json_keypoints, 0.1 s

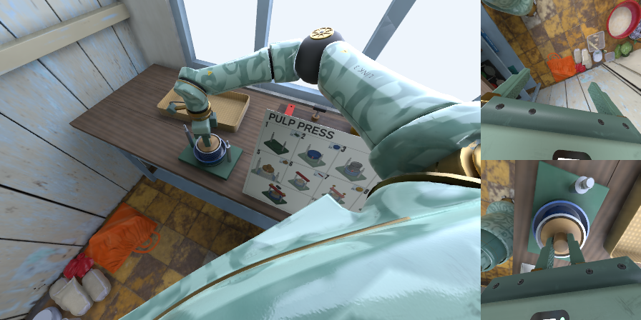R 533 -101 103, -1 0 -100, 92 -39 -1, 25. L 326 554 330, 0 0 -100, 0 100 0, 110. Base. Head -28 58. Camera 153 -32 556, 47 -25 -85, -47 -88 0
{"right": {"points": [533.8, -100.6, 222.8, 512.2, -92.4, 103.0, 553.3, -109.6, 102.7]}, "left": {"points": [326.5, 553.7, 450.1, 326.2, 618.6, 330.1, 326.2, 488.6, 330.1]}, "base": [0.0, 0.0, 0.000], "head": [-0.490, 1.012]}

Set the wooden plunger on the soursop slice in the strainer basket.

{"right": {"points": [533.5, -101.3, 219.2, 514.4, -94.1, 99.3, 550.7, -109.3, 99.1]}, "left": {"points": [326.4, 553.4, 450.2, 326.1, 618.4, 330.2, 326.1, 488.4, 330.2]}, "head": [-0.487, 1.012]}
